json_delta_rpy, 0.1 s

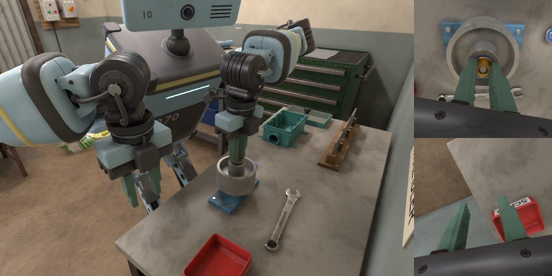R 444 -316 1017, 0 0 -100, 0 100 0, 36. L 444 -66 984, -1 0 -100, 1 100 0, 16. Base. Camera 769 -451 1323, -65 57 -50, 67 74 -1

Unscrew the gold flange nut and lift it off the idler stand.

{"left": {"position": {"x": 0.0, "y": 0.1, "z": 0.4}, "rotation": {"roll": 0.0, "pitch": -0.2, "yaw": 12.4}, "grip": 0.07}}
